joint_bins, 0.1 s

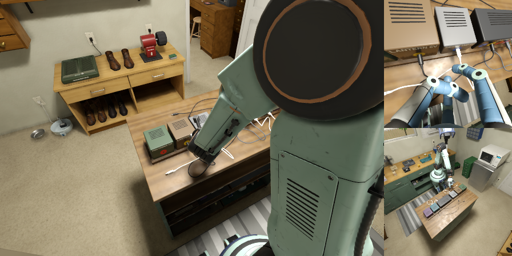R joints -6 9 143 -118 26 -113, 405 -52 963, 54 -33 -78, -59 -80 -7, 26, tips 0 28 103, 15 9 147, -15 8 147. Torso joints 278. Base. Camera 43 177 1527, 60 -28 -75, -43 -90 0

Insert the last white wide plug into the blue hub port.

138 124 125 120 106 125 46 128 128 128 128 128 128 128 128 128 128 128 128 128
